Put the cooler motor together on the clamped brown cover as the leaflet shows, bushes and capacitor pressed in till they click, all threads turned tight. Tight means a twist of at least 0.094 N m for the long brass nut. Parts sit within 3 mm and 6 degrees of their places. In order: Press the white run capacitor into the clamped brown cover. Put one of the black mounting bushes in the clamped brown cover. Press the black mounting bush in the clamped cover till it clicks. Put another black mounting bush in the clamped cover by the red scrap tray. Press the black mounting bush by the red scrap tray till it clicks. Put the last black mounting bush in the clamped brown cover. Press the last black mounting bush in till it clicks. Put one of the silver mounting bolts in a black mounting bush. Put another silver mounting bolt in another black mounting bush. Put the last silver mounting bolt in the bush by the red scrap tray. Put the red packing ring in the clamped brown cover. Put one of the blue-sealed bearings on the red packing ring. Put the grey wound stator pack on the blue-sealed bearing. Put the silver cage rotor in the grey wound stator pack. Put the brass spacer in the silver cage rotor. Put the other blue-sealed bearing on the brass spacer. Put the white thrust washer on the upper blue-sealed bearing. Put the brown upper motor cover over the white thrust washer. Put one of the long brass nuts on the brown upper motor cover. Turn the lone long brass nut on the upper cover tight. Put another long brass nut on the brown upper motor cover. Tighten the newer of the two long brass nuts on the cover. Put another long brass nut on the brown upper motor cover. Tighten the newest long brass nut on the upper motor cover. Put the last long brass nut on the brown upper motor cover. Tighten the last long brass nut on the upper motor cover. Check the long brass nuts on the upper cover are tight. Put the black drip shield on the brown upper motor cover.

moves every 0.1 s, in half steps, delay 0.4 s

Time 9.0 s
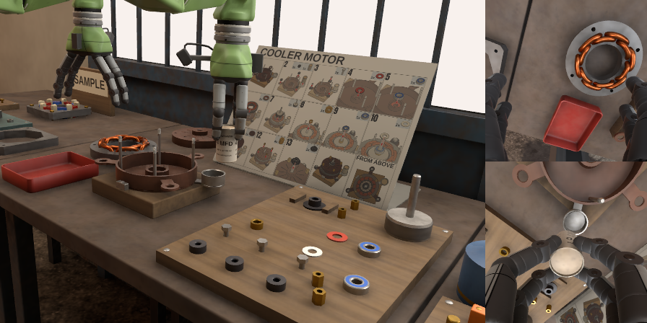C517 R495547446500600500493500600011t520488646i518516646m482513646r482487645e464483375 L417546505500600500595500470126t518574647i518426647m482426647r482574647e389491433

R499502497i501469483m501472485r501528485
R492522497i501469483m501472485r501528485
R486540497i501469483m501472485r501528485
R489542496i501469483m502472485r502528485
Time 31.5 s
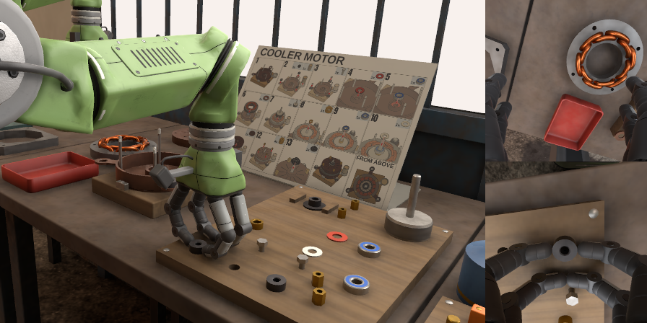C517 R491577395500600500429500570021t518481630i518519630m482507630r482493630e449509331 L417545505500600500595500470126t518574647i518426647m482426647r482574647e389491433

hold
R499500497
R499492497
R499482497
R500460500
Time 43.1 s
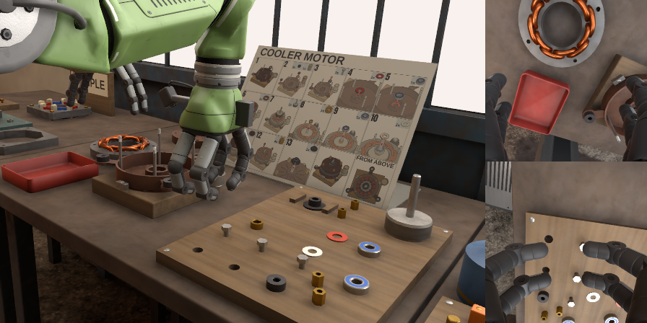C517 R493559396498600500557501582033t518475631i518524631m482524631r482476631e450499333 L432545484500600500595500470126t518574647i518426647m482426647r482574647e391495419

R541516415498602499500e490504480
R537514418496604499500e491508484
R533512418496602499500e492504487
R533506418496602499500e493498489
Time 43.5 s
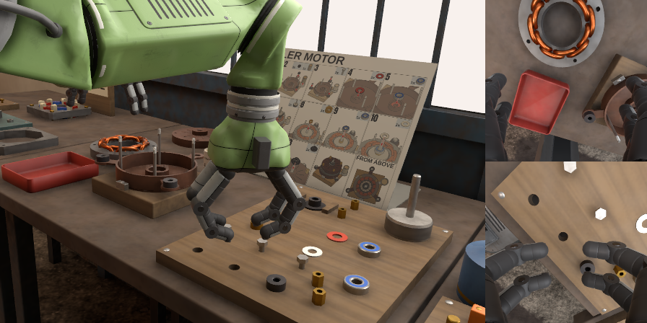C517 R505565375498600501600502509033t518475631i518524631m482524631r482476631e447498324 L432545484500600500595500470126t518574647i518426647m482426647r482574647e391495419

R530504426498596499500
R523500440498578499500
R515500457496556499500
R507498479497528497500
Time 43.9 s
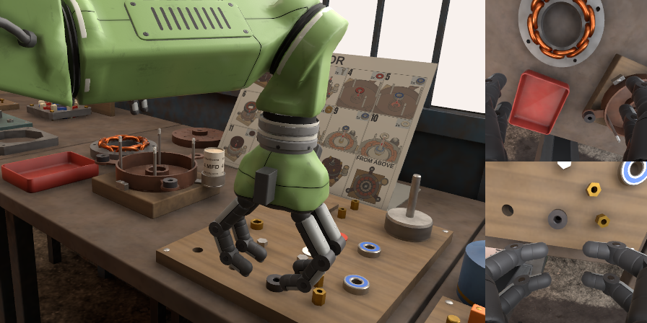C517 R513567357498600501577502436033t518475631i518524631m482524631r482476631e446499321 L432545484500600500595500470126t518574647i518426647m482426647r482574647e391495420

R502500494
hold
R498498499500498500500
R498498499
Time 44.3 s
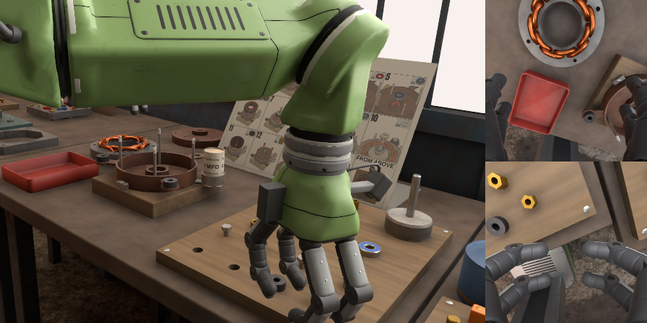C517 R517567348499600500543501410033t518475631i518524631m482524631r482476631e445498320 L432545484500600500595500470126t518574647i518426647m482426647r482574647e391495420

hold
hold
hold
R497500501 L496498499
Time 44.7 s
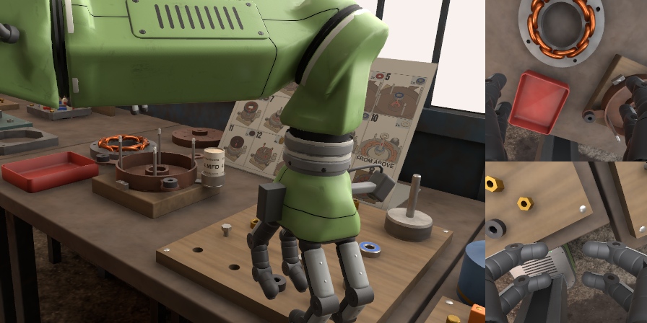C517 R517567348499600500544500410033t518475631i518524631m482524631r482476631e445498320 L432545484500600500595500470126t518574647i518426647m482426647r482574647e391495420

hold
R498500499
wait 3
Re502516501 Le502498501
hold
hold
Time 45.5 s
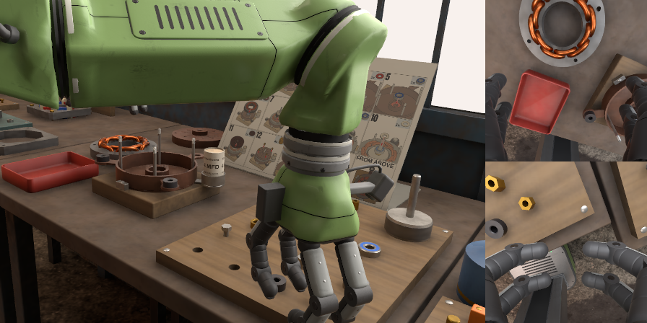C517 R517567348499600500544500410033t518475631i518524631m482524631r482476631e445498321 L432545484500600500595500470126t518574647i518426647m482426647r482574647e391495419

hold
hold
B501502500
B503511502
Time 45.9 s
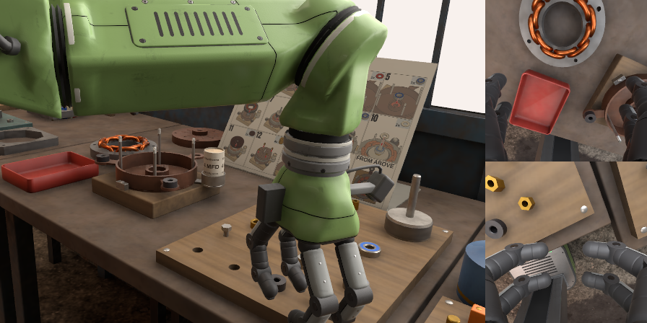C517 R517567348499600500544500410033t518475631i518524631m482524631r482476631e445500320 L432545484500600500595500470126t518574647i518426647m482426647r482574647e391495419

B508526505
B512538507
B513544508
B512541508
B509530506
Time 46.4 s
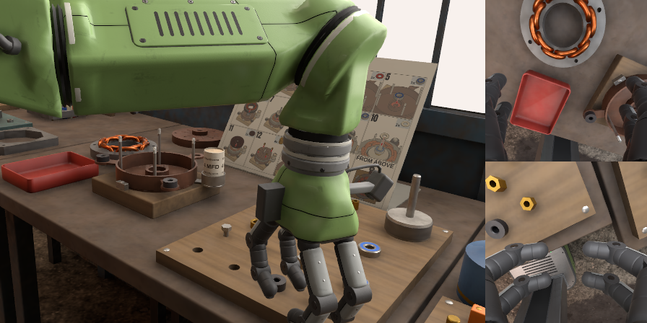C517 R516568349499600500544501410033t518475631i518524631m482524631r482476631e445500322 L431545484500600500595500470126t518574647i518426647m482426647r482574647e390495421

B505514502
L508490482
hold
hold
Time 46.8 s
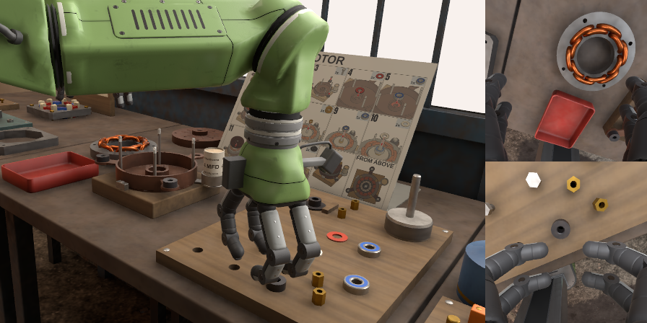C517 R507567370499600499546500411033t518475631i518524631m482524631r482476631e437500339 L419546503500600499596500472126t518574647i518426647m482426647r482574647e380495437

hold
hold
hold
hold
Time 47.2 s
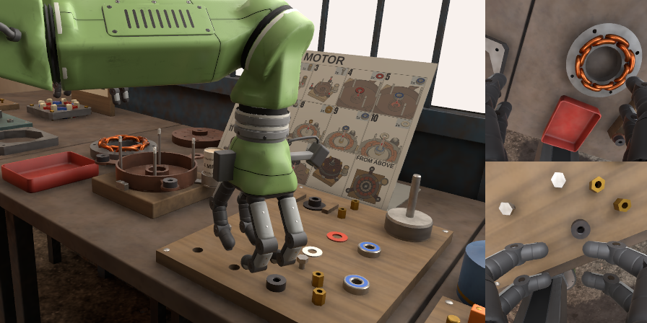C517 R506568371499600500546501411033t518475631i518524631m482524631r482476631e435500343 L418545505500600500596500472126t518574647i518426647m482426647r482574647e378495440

hold
hold
R508510488
R514520484
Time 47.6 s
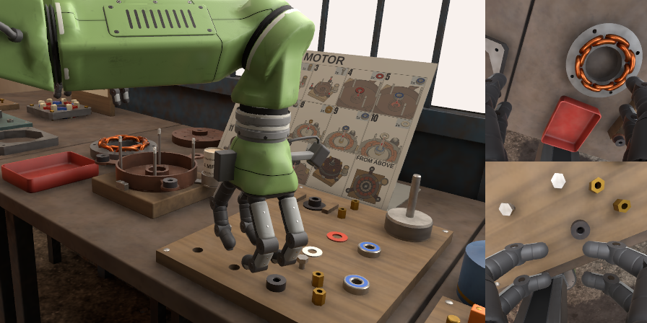C517 R506567373499600500546500411033t518475631i518524631m482524631r482476631e435500343 L417546506500600500596500472126t518574647i518426647m482426647r482574647e378495440

R516530484501500498500
R515534486
R510532489
R502528494
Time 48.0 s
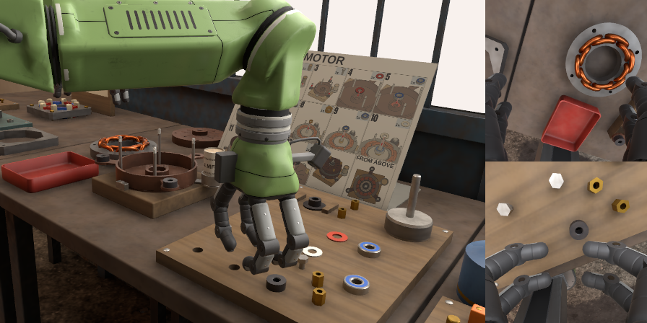C517 R507568371499600500546500411033t518475631i518524631m482524631r482476631e436500343 L417545505500600500596500472126t518574647i518426647m482426647r482574647e378495440

R499516497
hold
R498502499
Ri500501500
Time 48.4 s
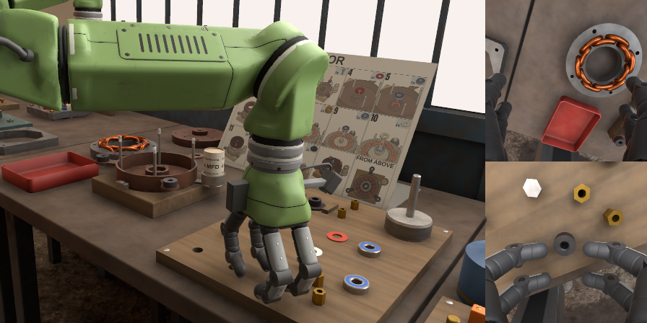C517 R510575369499600500546500411033t518475631i518524631m482524631r482476631e438503343 L417545506500600500596500472126t518574647i518426647m482426647r482574647e378495440

Rt500504500i500498500m500498500r500502500
R497500501t500506500i500495500m500495500r500505500
R495500502
Ri500495500m500495500r500505500
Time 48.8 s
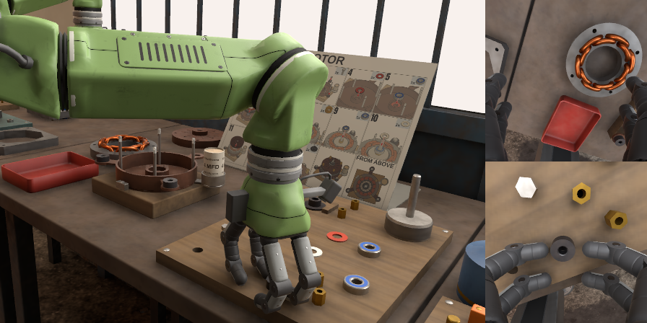C517 R510577368500600500546500411032t518475631i518524630m482524630r482476630e438504343 L417545505500600500596500472126t518574647i518426647m482426647r482574647e378495440

R498500499t500502500i500495500m500495500r500505500
Rt500499500i500498500m500495500r500505500
R498502499t500497500i500501500m500495500r500505500
Rm500495500r500505500
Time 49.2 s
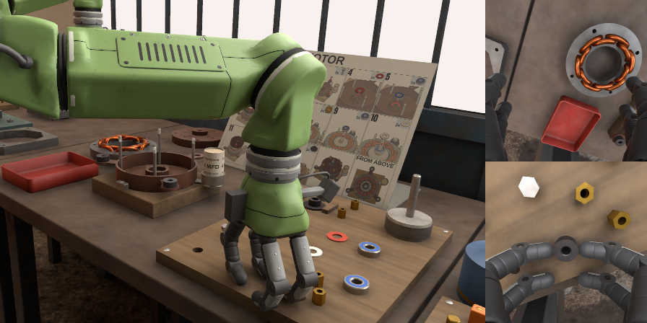C517 R510577369500600500546500411023t518481630i518520630m482520630r482480630e438504343 L417545506500600500596500472126t518574647i518426647m482426647r482574647e378495440

Rm500496500r500504500
Rm500496501r500504501
R498500499m500496501r500504501
Rm500496500r500505500
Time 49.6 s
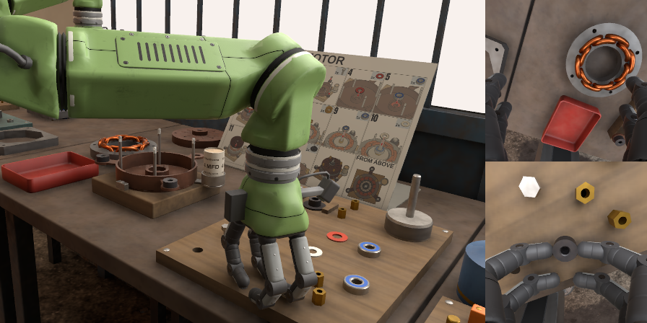C517 R510577369500600500546500411023t518480630i518519630m482514630r482486630e438504343 L417545505500600500596500472126t518574647i518426647m482426647r482574647e378495440

Rm500495500r500505500
Rt500503500m500499500r500501500
Rt500506499i500496499m500497498r500503498
Rt500508498i500492497m500494496r500506496
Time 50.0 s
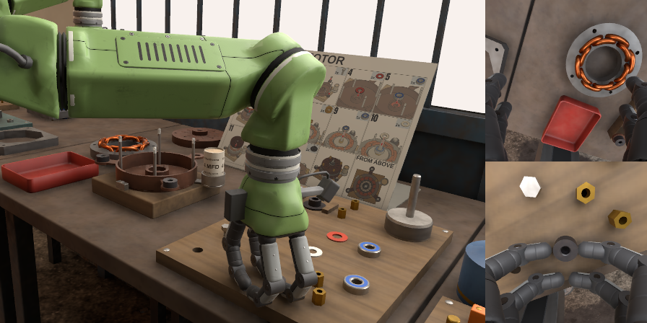C517 R509577369500600500546500411025t518478630i518519630m482509631r482491631e438504343 L417545506500600500596500472126t518574647i518426647m482426647r482574647e378495440

Rt500507497i500490496m500492495r500508495
Rm500493496r500507496
Rt500506498m500492497
hold
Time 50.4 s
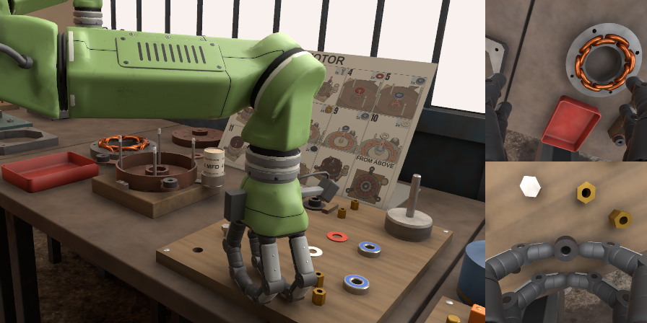C517 R509577369500600500546500411019t518483630i518518630m482506630r482494630e438504343 L417545505500600500596500472126t518574647i518426647m482426647r482574647e378495440

Rr500508496
hold
R501488498
R499474502500496500500
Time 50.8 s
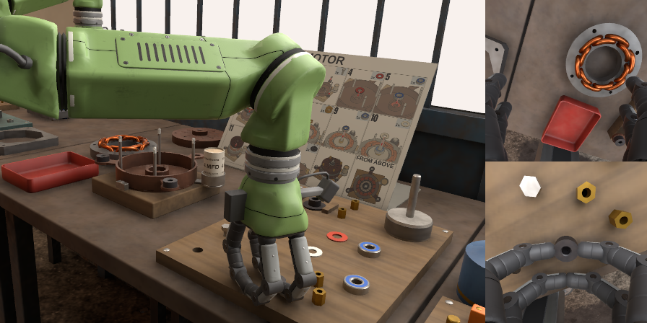C517 R509577369500600500546500411018t518483630i518518630m482506630r482494630e437504343 L417545505500600500596500472126t518574647i518426647m482426647r482574647e378495440

R493458521500482500500
R487448544500462500500
R481450574500438500500
R475458595500420500500
R474464605501412503500
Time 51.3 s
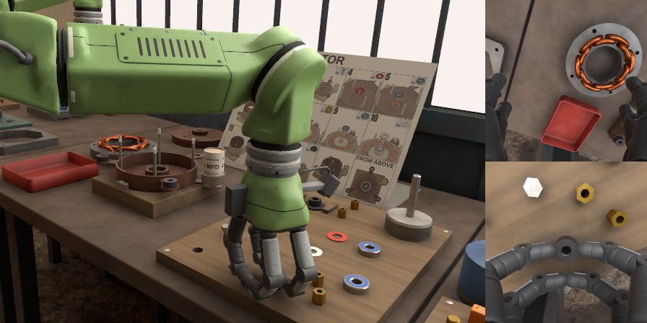C517 R510575369500600500547500412018t518483630i518518630m482506630r482494630e437503343 L417545505500600500596500472126t518574647i518426647m482426647r482574647e378495440

R475464608501410503500
R476466610502410501500
R475466614502410501500
R474466616502410501500
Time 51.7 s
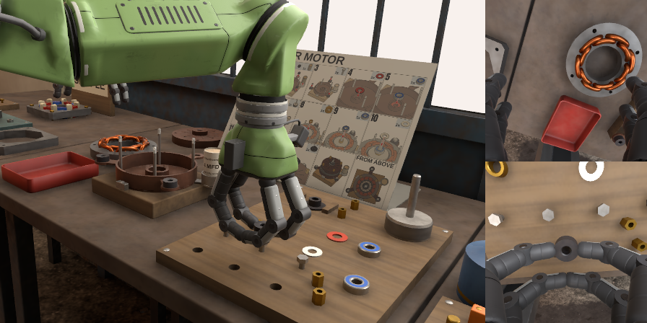C517 R506565384501600500579499439018t518483630i518518630m482506630r482494630e439500345 L417545505500600500596500472126t518574647i518426647m482426647r482574647e378495440

R475464619502412501500e534492571 Le501498503
R475464620502412501500
R474464622502412501500
R472464622502412501500
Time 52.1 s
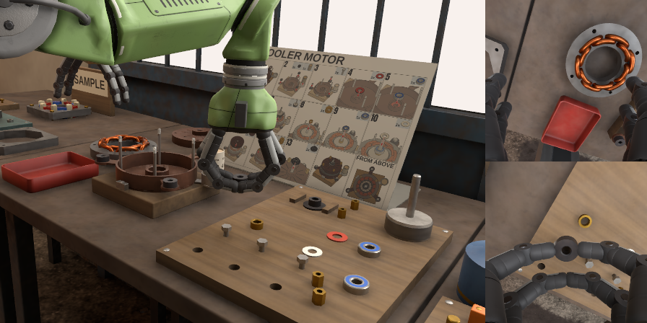C517 R500557411500600500599500511018t518483630i518518630m482506630r482494630e447497358 L417545505500600500596500472126t518574647i518426647m482426647r482574647e378495440

R472466624502410501500
R468470627502410501500
R468482627504412501500
R471520606504426499500
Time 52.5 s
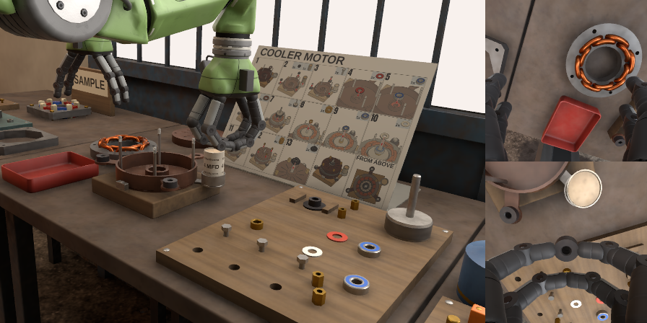C517 R495550438500600499572501570018t518483630i518518630m482506630r482494630e453493376 L417545506500600500596500472126t518574647i518426647m482426647r482574647e378495440

R476558581504444499500
R487570542503468499500
R498558512
R501534496
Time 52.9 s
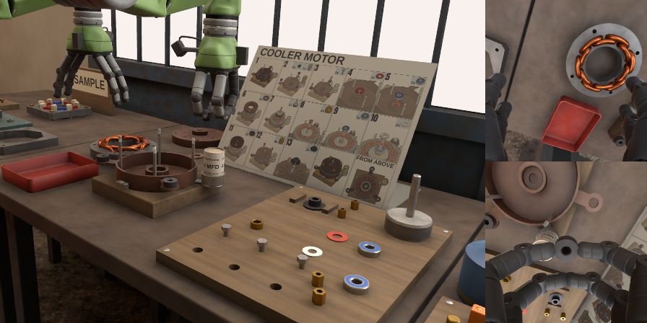C517 R489545462499600499521501598018t518483630i518518630m482506630r482494630e456486393 L417545506500600500596500472126t518574647i518426647m482426647r482574647e378495440

R502512494
hold
hold
R497516497
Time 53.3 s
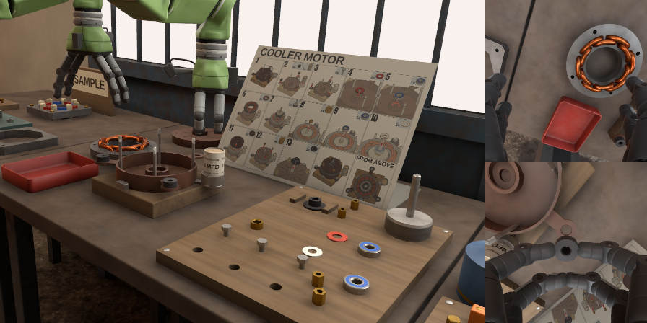C517 R485558474499600499493501600018t518483630i518518630m482506630r482494630e456485403 L417545506500600500596500472126t518574647i518426647m482426647r482574647e378495440

R495532496498500499500
R495534496
R497526497
R498520495
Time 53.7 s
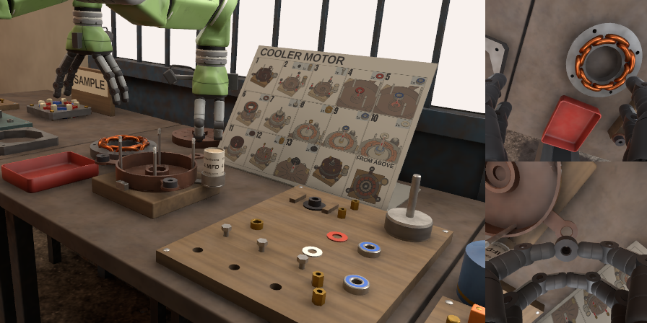C517 R486559474500600500494500600018t518483630i518518630m482506630r482494630e456486403 L417545506500600500596500472126t518574647i518426647m482426647r482574647e378495440

R501512496
R499506496
hold
hold
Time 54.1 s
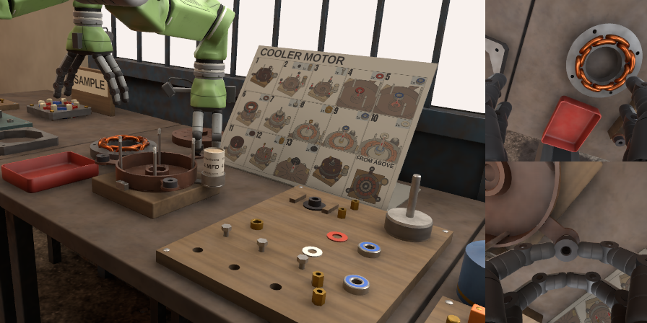C517 R485566473500600498494502600018t518483630i518518630m482506630r482494630e456486404 L417545506500600500596500472126t518574647i518426647m482426647r482574647e378495440

hold
hold
hold
hold
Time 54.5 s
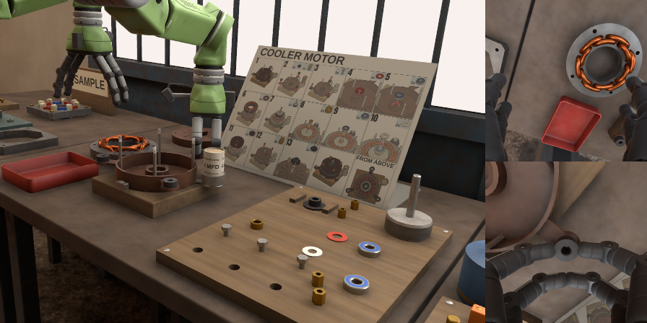C517 R485568473500600499494501600018t518483630i518518630m482506630r482494630e456487404 L417545506500600500596500472126t518574647i518426647m482426647r482574647e378495440

hold
R499496496t500503498i500496499m500496498r500504498
Rt500500501i500499500m500499500r500501500
Rt500499500i500501500m500501500r500499500
Rt500498500i500501500m500502500r500498500
Rt500498499i500502499m500502499r500498499
Rt500497499i500502499m500503499r500497499
Rt500493500i500508500m500512500r500488500
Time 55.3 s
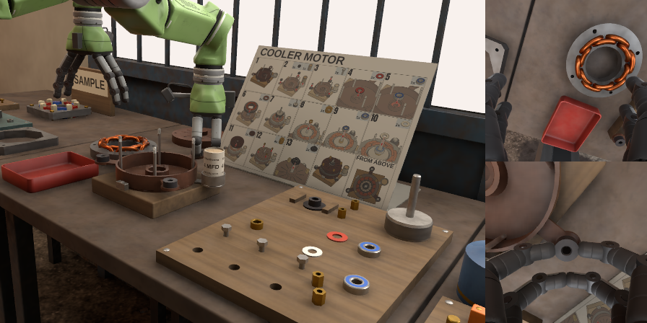C517 R485568473500600499494501600019t518483631i518519631m482506631r482494630e456487404 L417545506500600500596500472126t518574647i518426647m482426647r482574647e378495440

Rt500496500i500507500m500514500r500487500
Rt500499500i500504500
Ri500499500m500506500r500495500
Ri500497500
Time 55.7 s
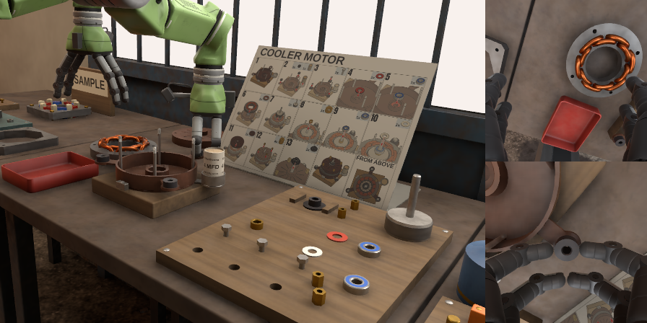C517 R485568473500600499494501600026t518480630i518521630m482509630r482490630e456487404 L417545506500600500596500472126t518574647i518426647m482426647r482574647e378495440

Ri500496500
R501496498
R499488497
R499480497502500501500
R499480497
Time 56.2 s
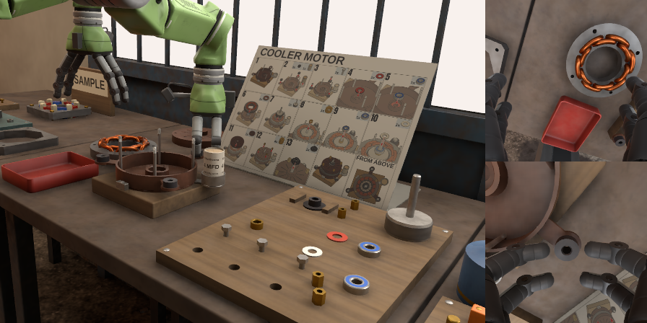C517 R485568473500600499494501600032t518477630i518525630m482522630r482478630e456487404 L417545506500600500596500472126t518574647i518426647m482426647r482574647e378495440

R499484496
R499492496
hold
hold
